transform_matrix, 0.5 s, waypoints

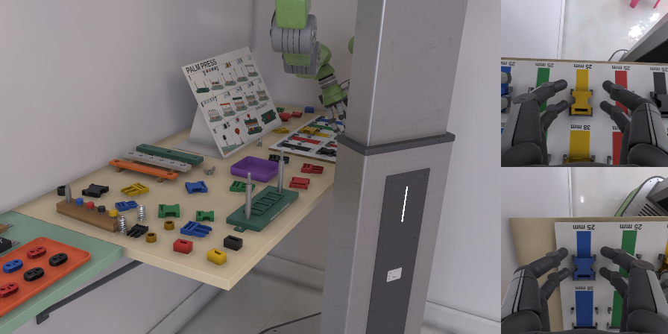R 444 -371 42, -13 -9 -99, -57 82 0, 48, tips 18 -32 147, 18 32 147, -18 32 147, -18 -32 147. L 356 -227 53, -41 -28 -87, -57 82 0, 52, tips 19 34 147, 18 -34 147, -18 -34 147, -18 34 147. Base. Camera -1154 978 657, 81 -45 -37, -47 -88 4
right matrix: -0.809 -0.573 -0.129 0.444 -0.566 0.820 -0.087 -0.371 0.155 0.002 -0.988 0.042; gripper: 0.048; thumb: 0.018 -0.032 0.147; index: 0.018 0.032 0.147; middle: -0.018 0.032 0.147; ring: -0.018 -0.032 0.147
left matrix: -0.713 -0.569 -0.409 0.356 -0.493 0.822 -0.285 -0.227 0.498 -0.001 -0.867 0.053; gripper: 0.052; thumb: 0.019 0.034 0.147; index: 0.018 -0.034 0.147; middle: -0.018 -0.034 0.147; ring: -0.018 0.034 0.147
base: 0.000 0.000 0.000

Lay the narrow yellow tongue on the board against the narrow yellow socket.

right matrix: -0.645 -0.746 -0.167 0.468 -0.721 0.666 -0.191 -0.305 0.253 -0.003 -0.967 0.062; gripper: 0.028; thumb: 0.018 -0.025 0.146; index: 0.018 0.023 0.145; middle: -0.018 0.023 0.145; ring: -0.018 -0.023 0.145
left matrix: -0.718 -0.562 -0.411 0.356 -0.487 0.827 -0.281 -0.102 0.498 -0.002 -0.867 0.063; gripper: 0.061; thumb: 0.019 0.038 0.147; index: 0.018 -0.039 0.147; middle: -0.018 -0.038 0.147; ring: -0.018 0.038 0.147
